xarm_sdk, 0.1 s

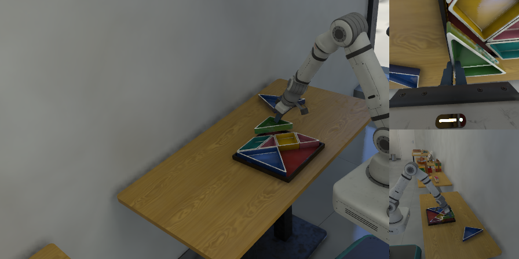R 610 9 81, 45 9 -89, -18 98 1, 5. Base. Camera -555 1165 1127, 72 -44 -54, -59 -80 -14
arm.set_servo_cartesian([609.7, 8.7, 81.4, 179.6, 27.6, -170.0])
arm.set_gripper_position(37)
base.move(0.0, 0.0, 0.0)

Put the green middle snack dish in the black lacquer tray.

arm.set_servo_cartesian([609.6, 8.5, 82.3, 179.5, 27.6, -170.0])
arm.set_gripper_position(2)
base.move(0.2, 0.0, 0.0)
